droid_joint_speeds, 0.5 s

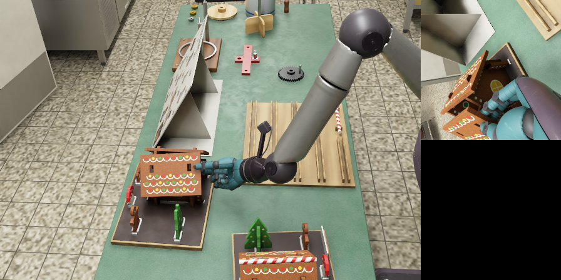R joints -4 51 10 100 56 -45 101, 695 11 148, 100 -1 -3, -3 -62 -78, 2, tips 15 37 125, 25 54 126, 7 55 124, -10 43 56, -22 42 51. Torso joints 752. Base. Camera 521 968 1058, 11 -76 -64, -99 -10 -6

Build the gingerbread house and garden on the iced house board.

[-0.03, 0.05, -0.01, -0.02, 0.00, -0.09, 0.04, 1.00, 0.000, 0.000, 0.000, 0.000, 0.000, 0.000, 0.000, 0.000, 0.000, 0.000, 0.000, 0.000, 0.000, 0.000, 0.000, 0.000, 0.000, 0.000, 0.002]
